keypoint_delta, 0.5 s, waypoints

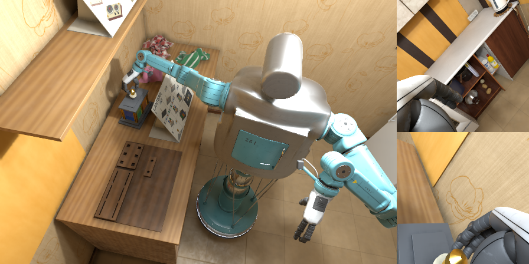R -315 1064 1026, 2 100 -5, -91 0 -42, 22, tips 15 26 124, 24 64 126, 6 64 125. L 382 798 233, 0 100 0, 33 0 94, 96, tips 15 12 123, 21 -106 124, 4 -106 125. Base. Camera 1271, 5 82 58, 100 -7 0

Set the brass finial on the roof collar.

R507501501473500467503500533t502515496i498490497m500493497 L501500500 B500500500
